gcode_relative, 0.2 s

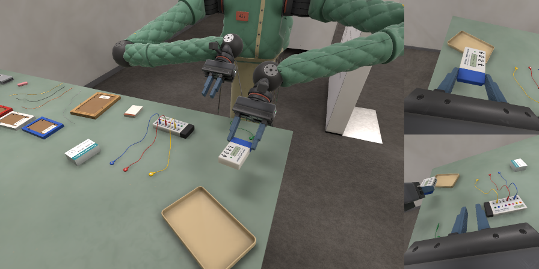R 743 -37 947, 85 -16 -51, -19 -98 0, 20. L 933 119 919, 79 -17 -58, -21 -98 0, 59. Camera 1445 189 1352, -73 -27 -62, -32 95 -3

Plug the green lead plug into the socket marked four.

T1 G91 G1 X6.5 Y32.1 Z-16.9 A-0.3 B0.4 C-1.4 S19.9
T2 G91 G1 X2.2 Y15.5 Z2.3 A0.0 B0.0 C-8.4 S45.0
